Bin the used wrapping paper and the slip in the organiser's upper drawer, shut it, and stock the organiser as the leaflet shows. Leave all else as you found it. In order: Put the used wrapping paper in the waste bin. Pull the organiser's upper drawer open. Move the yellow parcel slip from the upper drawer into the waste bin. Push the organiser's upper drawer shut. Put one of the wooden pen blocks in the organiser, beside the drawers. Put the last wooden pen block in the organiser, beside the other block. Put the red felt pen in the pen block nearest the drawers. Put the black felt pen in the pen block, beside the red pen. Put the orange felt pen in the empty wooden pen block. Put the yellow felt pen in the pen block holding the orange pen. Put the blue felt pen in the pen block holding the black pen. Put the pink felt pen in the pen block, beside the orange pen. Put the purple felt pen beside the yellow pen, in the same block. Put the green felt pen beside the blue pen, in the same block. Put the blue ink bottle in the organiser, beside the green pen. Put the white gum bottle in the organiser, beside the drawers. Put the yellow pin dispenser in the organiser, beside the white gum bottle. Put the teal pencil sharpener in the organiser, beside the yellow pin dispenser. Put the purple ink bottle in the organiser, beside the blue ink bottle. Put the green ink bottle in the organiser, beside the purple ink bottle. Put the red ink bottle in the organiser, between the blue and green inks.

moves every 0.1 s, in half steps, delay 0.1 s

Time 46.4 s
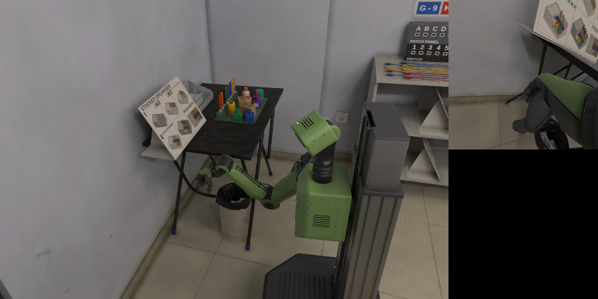C532 R459765587482598497438491578050t515514624i521580626m504580625r488579622e539770567

R500458500e500456500
R500456500e500456500
R500456500e500456500
R500458500e500456500
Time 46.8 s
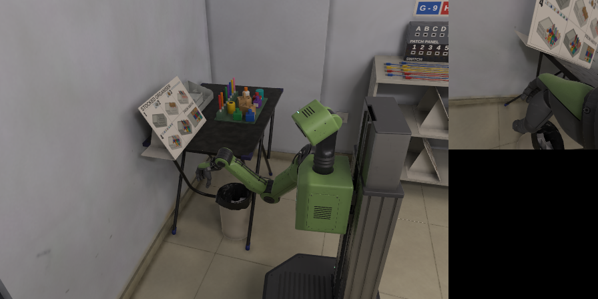C532 R459756587482598497438491578050t515514624i521580626m504580625r488579622e539761567

R500458500e500458500
R500458500e500458500
R500460500e500458500
R500464500e503460500
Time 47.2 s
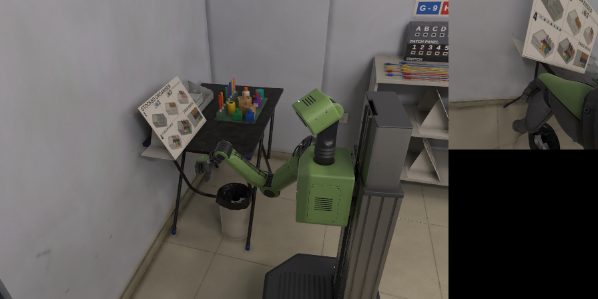C532 R459747587482598497438491578050t515514624i521580626m504580625r488579622e539752567

R500472500e507464497
R500482500e506476499
R500490500e503488500
hold
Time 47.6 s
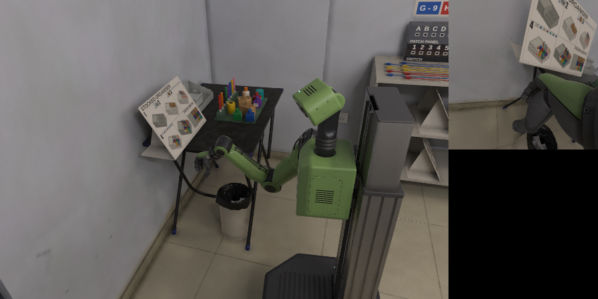C532 R459742587482598497438491578050t515514624i521580626m504580625r488579622e540744567

R500498500
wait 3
R500494500
R500484500e498486499
R500474500e500474500
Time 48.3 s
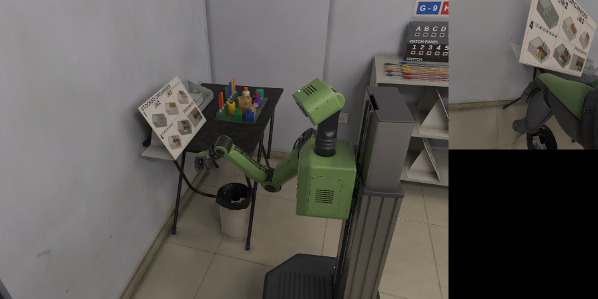C532 R459741587482598497438491578050t515514624i521580626m504580625r488579622e540744567

R498466499e501464498
R501462498e501460498
R500454500e497456500
R500446500e492454501
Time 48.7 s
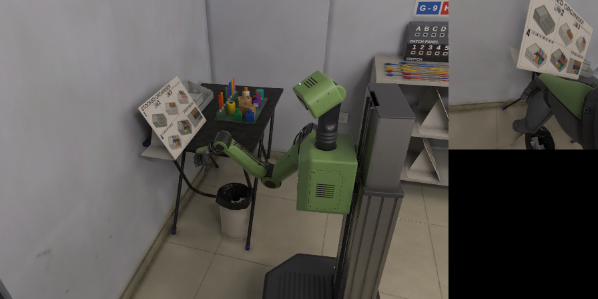C532 R459735587482598497438491578050t515514624i521580626m504580625r488579622e540737567

R500448500e494454501
R500454500e497456500
R500460500e501458498
R500456500e498456499
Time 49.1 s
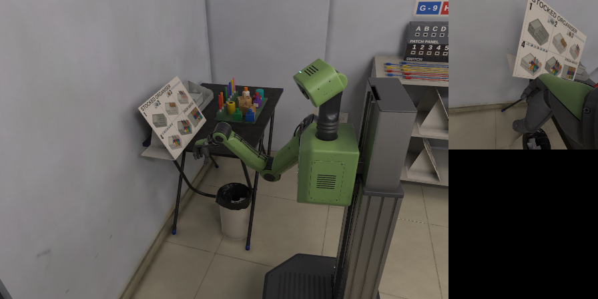C532 R459724587482598497438491578050t515514624i521580626m504580625r488579622e539728567

R501458498e500456500
R501456498e500458500
R500460500e500458500
R500456500e497456500
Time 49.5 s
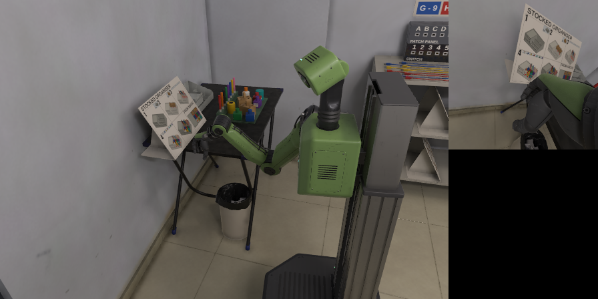C532 R459715587482598497438491578050t515514624i521580626m504580625r488579622e539719567

R500458500e500458500
R500458500e500458500
R500458500e500458500
R500458500e500458500
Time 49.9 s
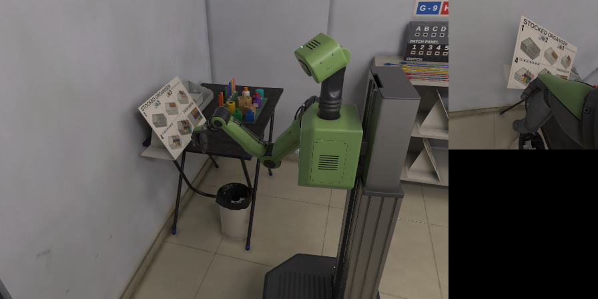C532 R459706587482598497438491578050t515514624i521580626m504580625r488579622e539710567

R500458500e500458500
R500458500e500458500
R500460500e500458500
R500458500e500458500
